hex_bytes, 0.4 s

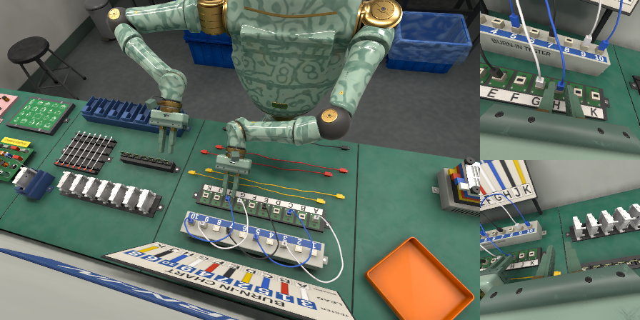R -299 648 440, -19 58 -79, -97 -1 23, 20. L -105 765 332, -21 58 -79, -97 0 26, 20. Base. Camera 818, -8 86 51, 100 9 0

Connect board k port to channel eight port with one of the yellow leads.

7CA77E81688B522424D068286695F07CA6C59BAD06800800800
